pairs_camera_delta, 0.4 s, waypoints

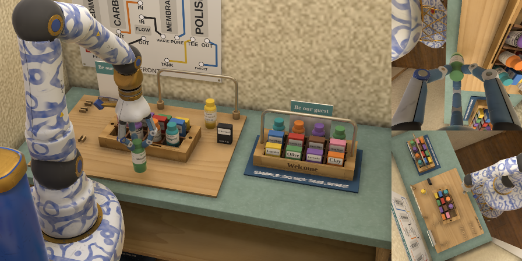R -157 32 1569, 4 81 58, 65 -47 60, 22, tips 0 -19 146, 16 9 146, -17 10 146. Base. Camera 1091, -3 -81 -58

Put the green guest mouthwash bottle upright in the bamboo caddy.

position x=-65 y=-93 z=+105 rotation rx=-0.8 ry=-13.1 rz=-8.8 grip=-14 thumb thumb_x=+0 thumb_y=+16 thumb_z=-8 index index_x=-18 index_y=-11 index_z=-11 middle middle_x=+19 middle_y=-11 middle_z=-11
